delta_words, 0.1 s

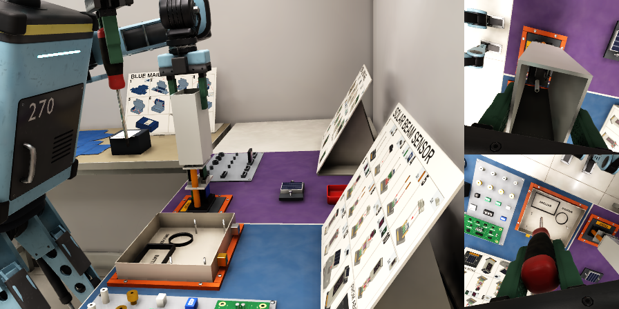R -200 27 751, 2 100 1, -41 0 91, 29. L -113 165 1025, 2 100 0, 98 -2 -20, 58. Base. Camera 428, -2 28 96, 100 9 0

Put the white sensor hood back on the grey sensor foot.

R right 0 close 28 L down 5 away 1 close 6
